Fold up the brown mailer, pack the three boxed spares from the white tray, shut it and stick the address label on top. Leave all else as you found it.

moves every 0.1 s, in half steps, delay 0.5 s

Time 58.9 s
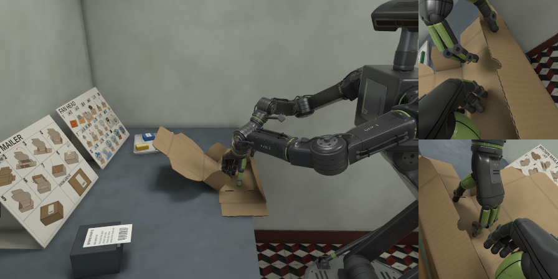C522 R534641558491599493421489439053t517511624i521580625m504579626r488580622l472582609e611611627 L523651526490599489516491402072t515495625i521398623m504417626r487410622l473409609e578594452

R508496500496504505500 Li500507500
R530488502492514512500 Li500489502
R554492507490512514500t499505499 Li500482502
R570506509491500510500t500502500e565502548 Li500477502m500488503
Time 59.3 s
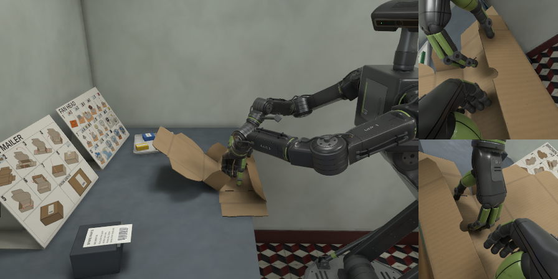C522 R533641558492599493422489438050t515514624i521580625m504579626r488580622l472582609e610611627 L523651525490599489516491402063t515495625i521424624m504411625r487410622l473409609e578594452

R563518528497490503500t501500500 Li500474501m500490503
R543522552501486498500t501498501 Li500473500
R523518571502488494500t502495501 Li500472499m500493503
R510512582502492494500t502494501 Li500472498m500494503
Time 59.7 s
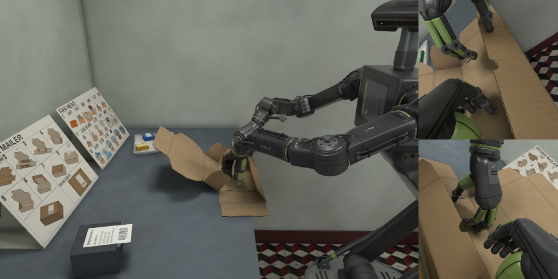C522 R540639558484598490419481444044t512520624i521580625m504579626r488580622l472582609e617612632 L523652524490599488516490402061t515495625i521430624m504407624r487410622l473409609e578594452

R486500565501492496500 Li501472497m500495502
R454486529501490498500 Li501476496m500495501
R436484498501488498500 Li502485496m500495501
R433488481501484498500 Li501507501
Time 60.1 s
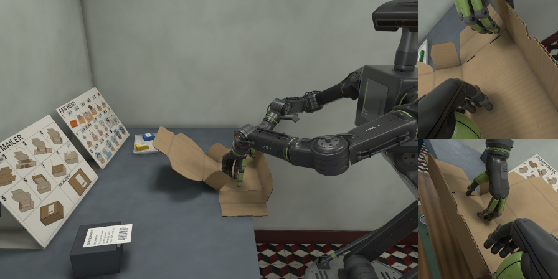C522 R551642568485598488424481438046t513519624i521580625m504579626r488580622l472582609e630607643 L523651524490599488516490402067t515495625i520420625m504406626r487410622l473409609e578594451

R441494467500482500500 Li500516503
R451498453500484500500 Li500518504
R467502441502490501500t500503499 Li500520504
R484506433504496499500 Li500522503m501489503
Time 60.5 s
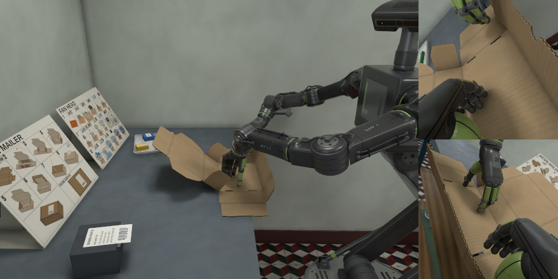C522 R544640577487598488429482432051t515513625i521580625m504579626r488580622l472582609e627604643 L523652525489599488516490402078t515495625i521393622m504411624r487410622l473409609e578594452

R501510432505498495500t500504499 Li500524503
R517514434508500494500 Li500526503m501487503
R533518443508500494500 Li500526502
R542522454508500494500 Li500526501m500486502
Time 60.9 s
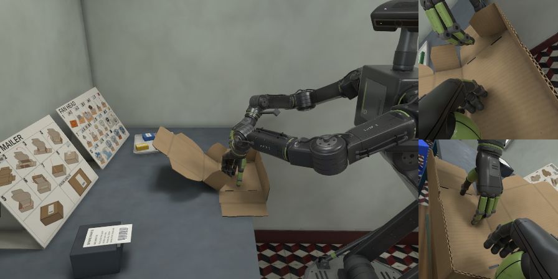C522 R534640567489599487437483424052t515512625i521580625m504579626r488580622l472582609e615606634 L523651526490599489516491402076t515495625i521396623m504413625r487410622l473409609e578594452

R533518470505500495500 Li500525500
R516508486t501501501 Li500524500m500485501
R489488516495500503500 Li500522500m500485500
R466466546489498509500t502499501 Lm500484500
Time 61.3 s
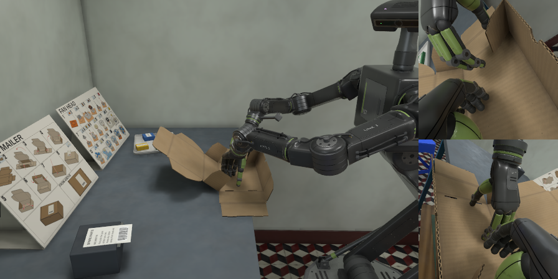C522 R538643554494599492437490423049t514515624i521580625m504579626r488580622l472582609e609609627 L523651526490599490516491402072t515495625i521404625m504413626r487410622l473409609e578594452

R458452569484494512500 Li501519499m500485499
R462450576482494513500t501498500
R478456583479494515500t500499500 Lm500491499
R498466589479492515500 Li501516500m500495500
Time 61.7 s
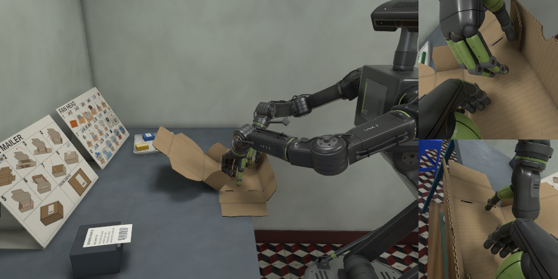C522 R541644551494600493437491423048t514517624i521580625m504579626r488580622l472582609e610610627 L523651526490599490516491402068t515495625i520412625m504412627r487410622l473409609e578594452

R516480592479494517500 Li501515500m500498500
R529498589478502519500 Li502514500m500501500
R536516585478508519500 Li502513501m500503501
R538528577478514519500 Lm500505501
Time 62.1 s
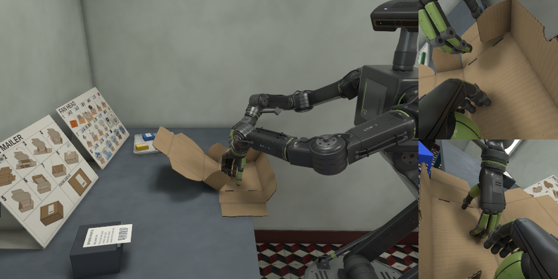C522 R534634568485597479442474423049t516515625i521580625m504579626r488580622l472582609e616606636 L523651527490599490516492402072t515495625i520414625m504403625r487410622l473409609e578594452

R539534569478516519500e593516516 Li502512501m500506501
R539536567478516519500 Li502511501m500507500
R534540564476514518500 Li502511500m500506499
R530548554476512518500 Li502511500m500504499
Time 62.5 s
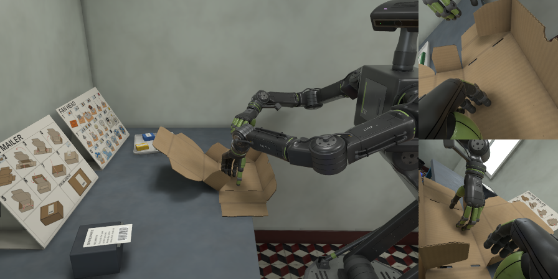C522 R539632588471589464447454429050t516515625i521580625m504579626r488580622l472582609e634607645 L523651527490599490516491402072t515495625i520414625m504402625r487410622l473409609e578594452

R523562538478510521500 Li502511500
R511574520477504523500 Li503510500
R503560503483500516500
R500528494492500506500 Li503509501
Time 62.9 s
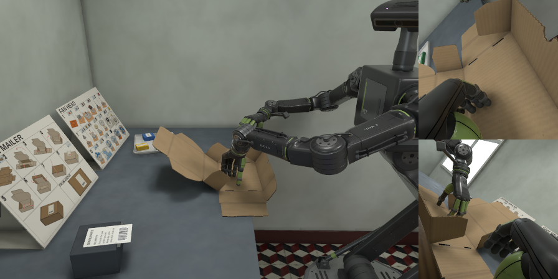C522 R547639603454576453448435445050t516515625i521580625m504579626r488580622l472582609e653613645 L523651526490599490516491402069t515495625i520413626m504409626r487410622l473409609e578594452

hold
hold
Li502509501
hold
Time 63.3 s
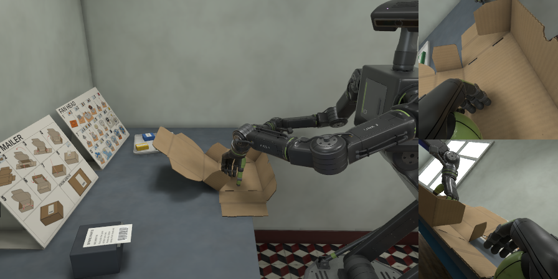C522 R550652609441559445457420459050t516515625i521580625m504579626r488580622l472582609e657629632 L523651526490599490517491402068t515495625i521413625m504411625r487410622l473409609e578594452

Li502509501
R499500496 Li502508501
R500498494
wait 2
R480502484 Li502508501
R463502469e469506491 Li502507501
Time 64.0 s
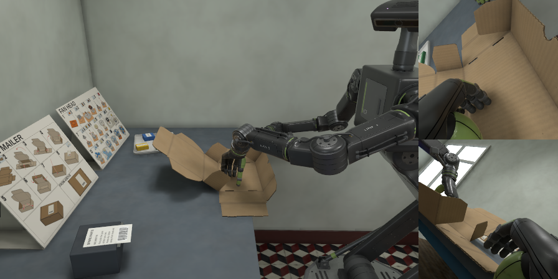C522 R550653608441559445457419460050t516515625i521580625m504579626r488580622l472582609e657630631 L523651526490599490517491402069t515495625i521412625m504411625r487410622l473409609e578594452

R456502465e463506490
R457496467502500499500e467502493
R468466474509496492500e475476522
R480434482517490484500e480444555
